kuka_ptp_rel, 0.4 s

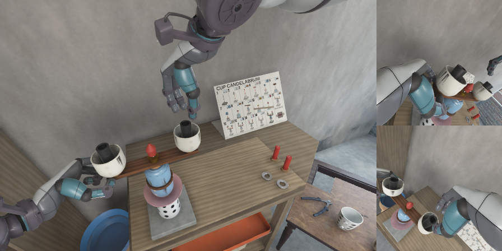R joints 136 35 -112 110 79 -69 78, 690 -44 437, -4 -1 -100, 100 0 -4, 38, tips 21 29 153, 34 87 155, 9 87 154. L joints 46 29 -9 88 92 -72 22, 749 165 291, -25 -89 -37, -96 27 0, 19, tips 24 -30 133, 25 -85 136, 9 -55 78. Torso joints 535. Camera 374 142 652, 69 -41 -59, -57 -82 -10

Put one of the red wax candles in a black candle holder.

R: PTP_REL {A1 -0.85, A2 8.35, A3 -2.63, A4 5.26, A5 -4.33, A6 3.14, A7 -3.16}
R: GRIP(33.0)
R: SET_thumb({thumb_x 0.3, thumb_y 2.9, thumb_z -0.1})
R: SET_index({index_x 0.0, index_y -1.2, index_z 0.0})
R: SET_middle({middle_x 0.0, middle_y -0.3, middle_z 0.0})
L: PTP_REL {A1 -0.21, A2 -0.02, A3 0.02, A4 -0.17, A5 0.06, A6 0.00, A7 -0.19}
L: GRIP(4.6)
SET_torso({t1 1.0})
